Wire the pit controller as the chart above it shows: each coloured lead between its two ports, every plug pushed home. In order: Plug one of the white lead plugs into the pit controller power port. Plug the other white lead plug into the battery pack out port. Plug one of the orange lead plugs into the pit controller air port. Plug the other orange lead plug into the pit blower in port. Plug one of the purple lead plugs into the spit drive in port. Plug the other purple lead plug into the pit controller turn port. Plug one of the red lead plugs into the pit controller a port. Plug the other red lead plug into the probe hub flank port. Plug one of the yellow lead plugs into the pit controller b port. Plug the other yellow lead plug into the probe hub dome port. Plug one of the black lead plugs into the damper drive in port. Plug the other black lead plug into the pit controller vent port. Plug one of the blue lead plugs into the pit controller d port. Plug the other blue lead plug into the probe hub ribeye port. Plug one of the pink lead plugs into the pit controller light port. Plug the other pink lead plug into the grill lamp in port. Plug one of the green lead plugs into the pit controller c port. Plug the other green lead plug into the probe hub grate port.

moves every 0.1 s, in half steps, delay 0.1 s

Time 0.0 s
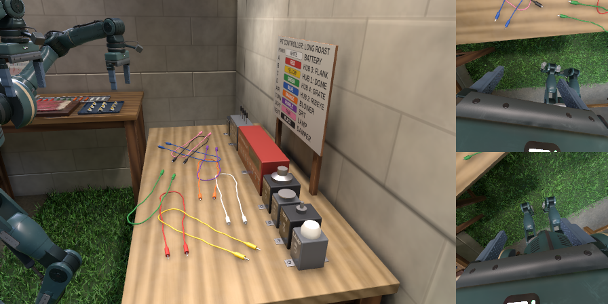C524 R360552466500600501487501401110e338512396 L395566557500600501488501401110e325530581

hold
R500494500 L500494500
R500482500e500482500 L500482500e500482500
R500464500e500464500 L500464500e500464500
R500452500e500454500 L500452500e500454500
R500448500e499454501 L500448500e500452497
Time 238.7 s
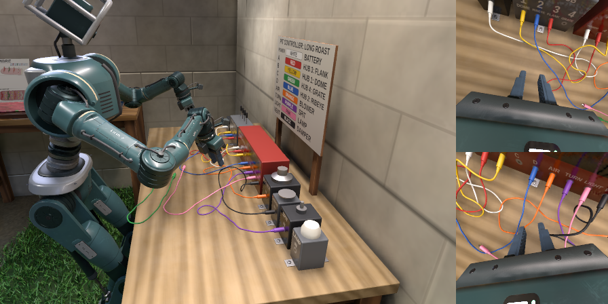C524 R492629514528591530574499433026e456591426 L465617602540591508519500402026e382597629

R428502542500448500500
R428502545500448500500
R425502547500450500500
R425504547500454500500
R426516543500462500500
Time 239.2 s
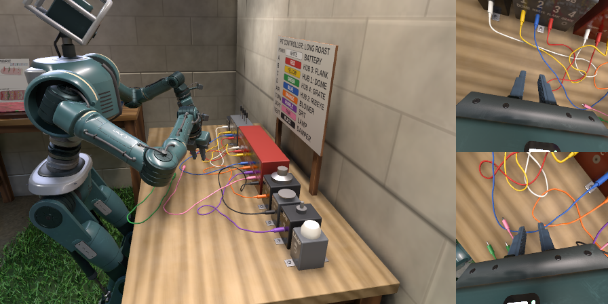C524 R472630526510591539597500476026e457592431 L465617602540591508519500402026e382597629

R433528539501472501500
R451530528501484501500
R471522516
R486512506
hold
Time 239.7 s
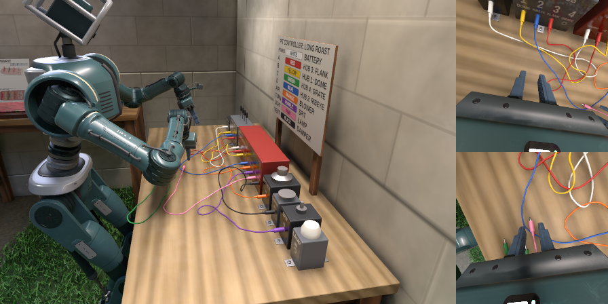C524 R457636535501591541600500498026e457596438 L465617602540591508519500402026e382597629

hold
hold
hold
R505500513497502500491
R508500524492504500500
R508498529492504500500
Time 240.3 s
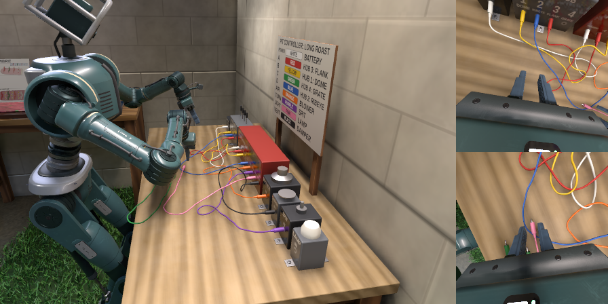C524 R458636538501592539600500496017e457596442 L465617602540591508519500402026e382597629

R506500525493504499500
R505508515
R503518506497500500500
R500526500
R499532499
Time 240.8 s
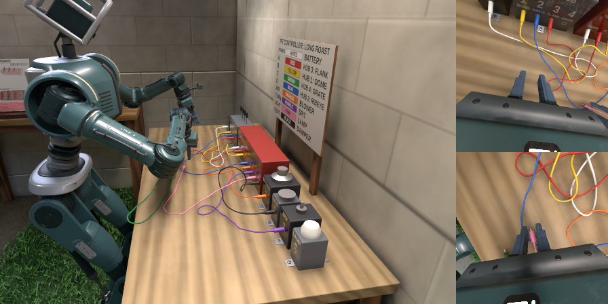C524 R459638541502594535600500495017e458596448 L465617602540591508519500402026e382597629

R500532500
R500528500
R500522500
R501516499
R500516497
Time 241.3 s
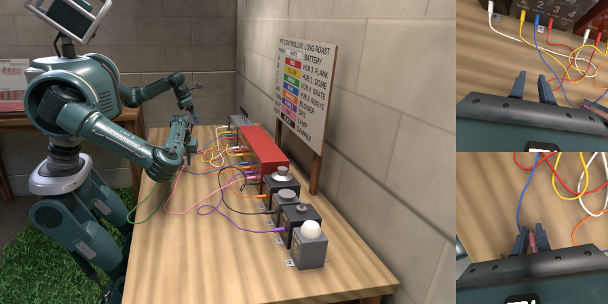C524 R458644541502594535600500495017e456599447 L464617602540591508519500402026e382596629

R496504502
R492498500
R494498500
R497500500
R499500499
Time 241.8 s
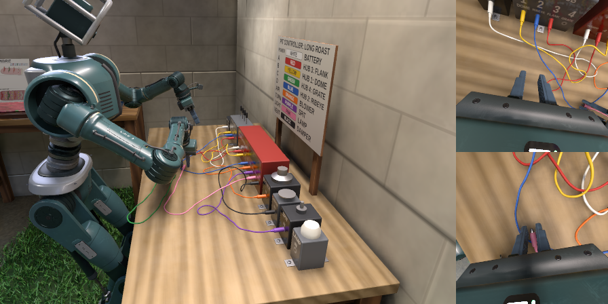C524 R457646541502594535600500495017e456600447 L465617602540591508519500402026e382597629

R498500487
R498500476e502494474
R499498472
R499498475
R500500483
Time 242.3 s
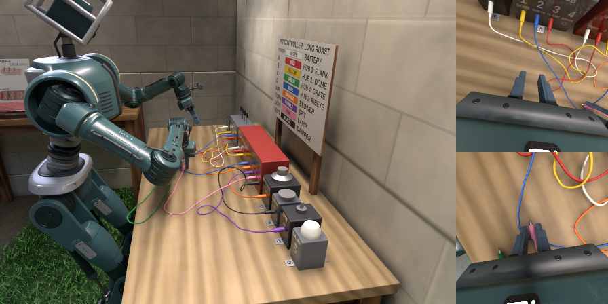C524 R457646536502594535600500495017e456599443 L465617602540591508519500402026e382596629

hold
hold
R500500500500500500483
hold
hold
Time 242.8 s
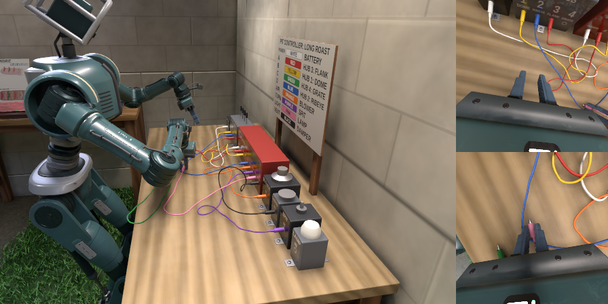C524 R457646535502594535600500495011e456599441 L465617602540591508519500402026e382596629

hold
hold
hold
R500484500
R500464497
R503434491500506500500
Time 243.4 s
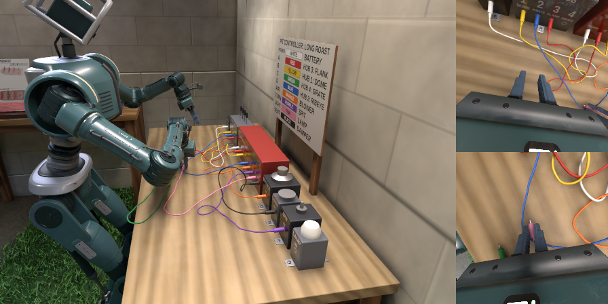C524 R457644535502594535600500495010e456599441 L465617602540591508519500402026e382597629

R511418480500512500500
R530438448500518500500
R546472417501520501500
R552494401501522501500
R555500401500524500500
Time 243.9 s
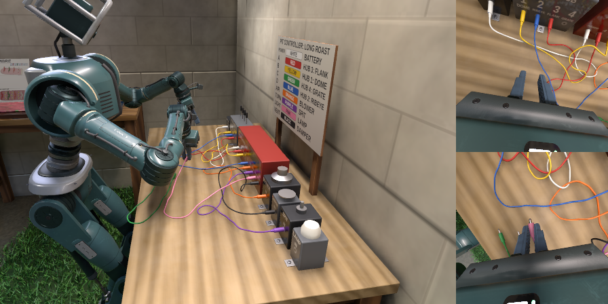C524 R465630519508593535598500479010e456592426 L465617602540591508518500402026e382597629

R555502401500526500500
R555500401500528500500e465474415
R554500402501528499500
R552500404501528499500
R554502402500530500500
